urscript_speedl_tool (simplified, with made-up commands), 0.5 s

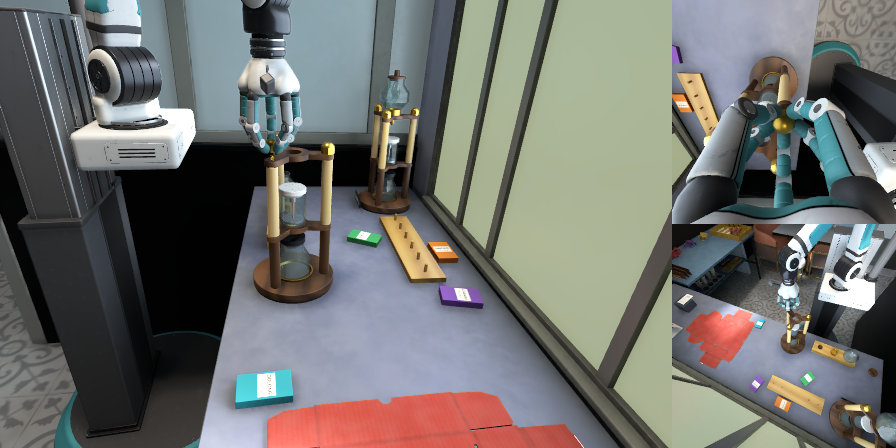R -114 184 719, 0 100 1, -69 -1 72, 22, tips 0 -19 146, 18 -6 146, 11 15 147, -12 16 146, -18 -6 147. Base. Camera 531, 2 43 90, 100 -4 0

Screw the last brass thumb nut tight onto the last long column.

speedl(in_tool([-0.001, 0.000, 0.015, 0.00, 0.00, 0.00]), a=5)
rq_move(243)
set_thumb([0.000, 0.000, 0.000])
set_index([0.000, 0.000, 0.000])
set_middle([0.000, 0.000, 0.000])
set_ring([0.000, 0.000, 0.000])
set_little([0.000, 0.000, 0.000])
set_base([0.000, 0.000, 0.000])
